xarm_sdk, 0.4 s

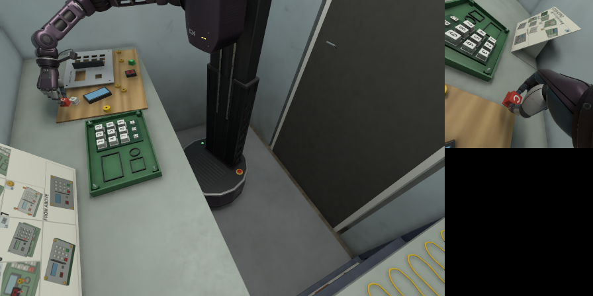R 577 -269 952, 1 -1 -100, 67 75 0, 11, tips 12 22 104, 13 55 105, 5 37 55, -8 34 49, -18 34 45. Base. Camera 678 597 1501, -51 -39 -77, -68 73 7
arm.set_servo_cartesian([577.1, -269.3, 951.5, -179.8, 0.6, 138.2])
arm.set_gripper_position(113)
arm.move_thumb(12.4, 22.4, 104.2)
arm.move_index(12.5, 54.5, 105.3)
arm.move_middle(5.4, 36.9, 55.0)
arm.move_ring(-7.9, 33.5, 49.4)
arm.move_little(-17.9, 33.8, 44.6)
base.move(0.0, 0.0, 0.0)

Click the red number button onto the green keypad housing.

arm.set_servo_cartesian([528.6, -153.5, 952.2, -179.9, 0.4, 145.9])
arm.set_gripper_position(0)
arm.move_thumb(14.3, 38.9, 99.6)
arm.move_index(14.9, 39.5, 100.3)
arm.move_middle(5.4, 37.9, 52.4)
arm.move_ring(-7.9, 34.5, 48.0)
arm.move_little(-17.9, 34.9, 43.4)
base.move(0.1, 0.0, 0.0)
